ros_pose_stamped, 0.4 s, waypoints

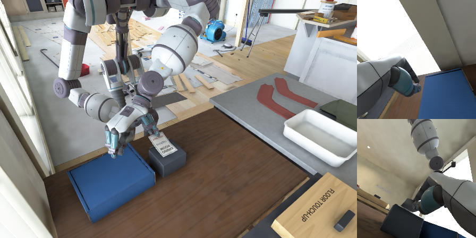R 661 -182 105, 96 6 -28, 28 1 96, 0, tips 22 51 152, 25 66 155, 9 56 79. L 757 -383 201, 16 -30 -94, -43 83 -34, 0, tips 22 -46 153, 25 -70 155, 8 -54 93. Base. Camera 1277 -516 736, -64 47 -61, 58 82 3
right_pose: {position: {x: 0.6612, y: -0.1822, z: 0.1048}, orientation: {x: 0.551, y: 0.580, z: 0.437, w: 0.410}}
right_gripper: {position: 0.0000}
right_thumb: {thumb_x: 0.0216, thumb_y: 0.0508, thumb_z: 0.1523}
right_index: {index_x: 0.0248, index_y: 0.0663, index_z: 0.1548}
right_middle: {middle_x: 0.0087, middle_y: 0.0555, middle_z: 0.0787}
left_pose: {position: {x: 0.7575, y: -0.3825, z: 0.2010}, orientation: {x: -0.235, y: 0.957, z: -0.168, w: 0.043}}
left_gripper: {position: 0.0000}
left_thumb: {thumb_x: 0.0216, thumb_y: -0.0459, thumb_z: 0.1532}
left_index: {index_x: 0.0246, index_y: -0.0702, index_z: 0.1546}
left_middle: {middle_x: 0.0084, middle_y: -0.0543, middle_z: 0.0930}
base: {forward: 0.0000, left: 0.0000, turn_left: 0.000}

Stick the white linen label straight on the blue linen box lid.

right_pose: {position: {x: 0.6613, y: -0.1825, z: 0.1149}, orientation: {x: 0.551, y: 0.580, z: 0.437, w: 0.410}}
right_gripper: {position: 0.0005}
right_thumb: {thumb_x: 0.0225, thumb_y: 0.0587, thumb_z: 0.1500}
right_index: {index_x: 0.0263, index_y: 0.0569, index_z: 0.1508}
right_middle: {middle_x: 0.0088, middle_y: 0.0556, middle_z: 0.0788}
left_pose: {position: {x: 0.7575, y: -0.3826, z: 0.2005}, orientation: {x: -0.235, y: 0.957, z: -0.168, w: 0.043}}
left_thumb: {thumb_x: 0.0220, thumb_y: -0.0451, thumb_z: 0.1532}
left_index: {index_x: 0.0246, index_y: -0.0702, index_z: 0.1547}
left_middle: {middle_x: 0.0083, middle_y: -0.0543, middle_z: 0.0932}
base: {forward: 0.0001, left: 0.0000, turn_left: 0.000}
